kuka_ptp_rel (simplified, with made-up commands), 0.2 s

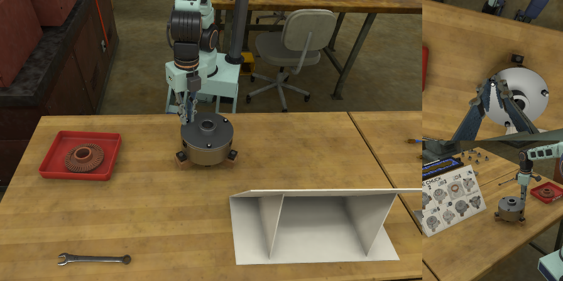R joints 16 9 23 106 -4 65 148, 450 33 1001, 0 0 -100, -65 76 0, 12. Torso joints 273. Base. Camera 1079 175 1583, -68 -7 -73, -16 99 6

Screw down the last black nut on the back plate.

PTP_REL {A1 2.27, A2 0.22, A3 2.64, A4 -0.07, A5 -0.57, A6 0.14, A7 13.45}
GRIP(27.6)
